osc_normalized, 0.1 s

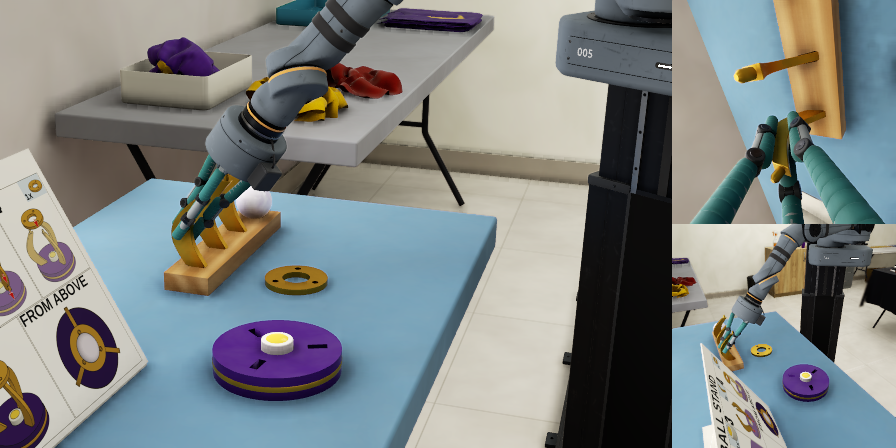R 568 -410 84, 29 -51 -81, -78 36 -51, 17. Camera 1404 788 614, -65 -68 -34, -73 69 2

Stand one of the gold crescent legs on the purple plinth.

[0.000, 0.000, 0.050, 0.000, 0.000, 0.000, 1.00]
